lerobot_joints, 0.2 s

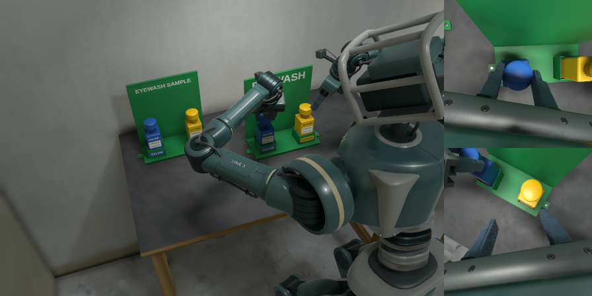R joints 98 48 -75 127 -93 88 53, 406 -120 220, 37 20 -91, 46 -89 -1, 68. L joints 84 25 -76 102 -111 85 46, 506 22 151, 37 -20 -90, -48 -88 0, 43. Torso joints 324. Base. Camera -393 670 997, 66 -35 -66, -51 -86 -6
{"right_j1.pos": 97.7, "right_j2.pos": 47.8, "right_j3.pos": -74.7, "right_j4.pos": 126.9, "right_j5.pos": -92.6, "right_j6.pos": 88.4, "right_j7.pos": 52.7, "right_grip.pos": 61, "left_j1.pos": 84.5, "left_j2.pos": 25.3, "left_j3.pos": -76.1, "left_j4.pos": 102.1, "left_j5.pos": -110.8, "left_j6.pos": 84.9, "left_j7.pos": 46.3, "left_grip.pos": 39, "t1.pos": 323.5, "forward.pos": 0.0, "left.pos": 0.0, "turn_left.pos": 0.0}

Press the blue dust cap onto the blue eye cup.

{"right_j1.pos": 97.7, "right_j2.pos": 47.8, "right_j3.pos": -74.7, "right_j4.pos": 127.0, "right_j5.pos": -92.6, "right_j6.pos": 88.3, "right_j7.pos": 52.7, "right_grip.pos": 61, "left_j1.pos": 84.5, "left_j2.pos": 25.1, "left_j3.pos": -76.1, "left_j4.pos": 101.7, "left_j5.pos": -110.4, "left_j6.pos": 85.1, "left_j7.pos": 46.2, "left_grip.pos": 60, "t1.pos": 323.6, "forward.pos": -0.2, "left.pos": 0.0, "turn_left.pos": 0.0}
